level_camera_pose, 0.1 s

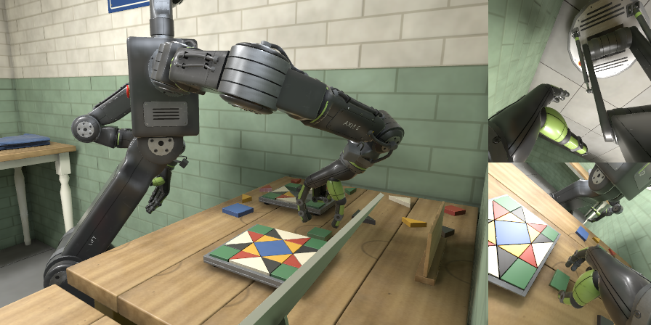R 166 273 706, 0 100 1, -81 0 59, 49, tips 15 14 124, 24 79 125, 6 79 125, -10 40 66, -22 40 59. L -354 380 1165, -77 46 -43, -29 -87 -41, 96, tips 15 12 123, 21 -106 124, 4 -106 125, -13 -107 122, -28 -104 102. Base. Camera 1135, 0 21 98, 100 0 0
R541568426500600501419500559049t500500500i500500500m500500500r500500500l500500500 L412595541423546457471413459096t500500500i500500500m500500500r500500500l500500500 B500500500

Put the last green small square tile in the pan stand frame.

R541570426500600501419500559050l500500499
